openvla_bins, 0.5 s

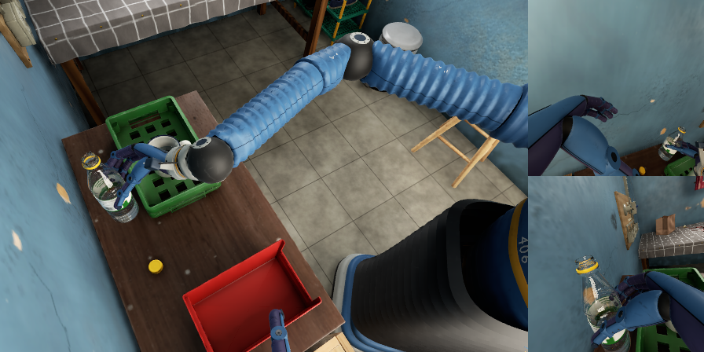R -314 26 679, -75 63 21, -49 -74 45, 59, tips 14 3 145, 23 78 143, 6 78 142, -10 73 137. L -44 183 329, -47 -35 81, 86 -39 33, 116, tips 15 27 139, 23 -111 142, 6 -111 142, -11 -111 137. Camera 1595, 8 -48 -87

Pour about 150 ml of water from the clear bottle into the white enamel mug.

105 156 158 144 122 133 98 128 128 128 128 128 128 128 128 128 128 128 128 128 128 128 128 128 128 255 128 128 128 128 128 128 128 128 128 128 128 128
